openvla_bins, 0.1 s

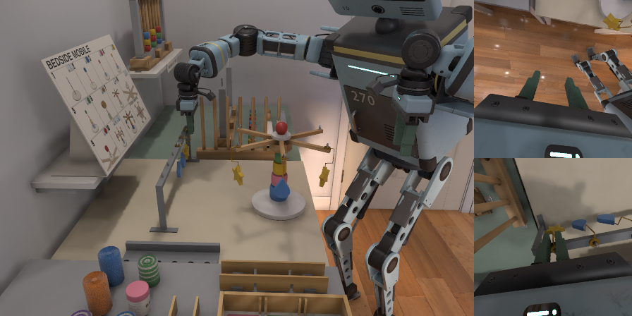R -170 -104 1380, 1 90 43, -4 43 -90, 11. L 366 -29 832, 1 90 44, 13 -44 89, 50. Base. Camera 653, -1 -90 -43

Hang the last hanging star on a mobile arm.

128 128 128 128 128 128 0 128 128 128 128 128 128 116 128 128 128
